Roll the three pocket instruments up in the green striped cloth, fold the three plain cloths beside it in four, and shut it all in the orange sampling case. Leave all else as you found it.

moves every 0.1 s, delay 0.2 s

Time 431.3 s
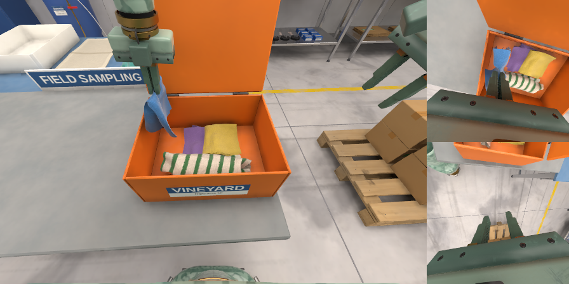C551 R578549315500597526467476591035e632516257 L465565338490600500599510506003e415501293 E500552

L496529500499502505500
L497527500499501506500
L498525500500501508500
L500523500500501510500
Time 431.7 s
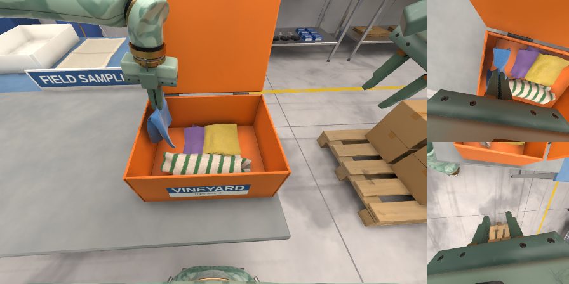C551 R578549315500597526467476591035e632516257 L463578338484599499599516504003e417506296 E500552

L502521500500500511500
L505517499500500510500
L509512500500500507500
L516508500500500504500
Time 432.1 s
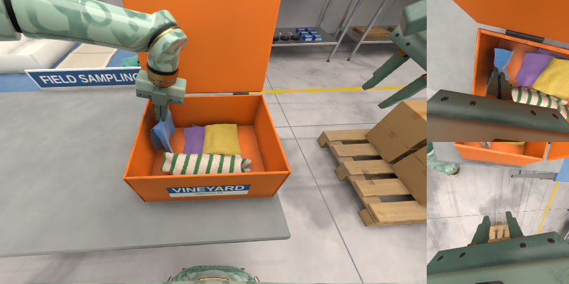C551 R578549315500597526467476591035e632516257 L463588339470595499595530503003e426509300 E500552

L521506500500500503500
L523506500500500503500
L523506500500500502500
L522507500500500502500
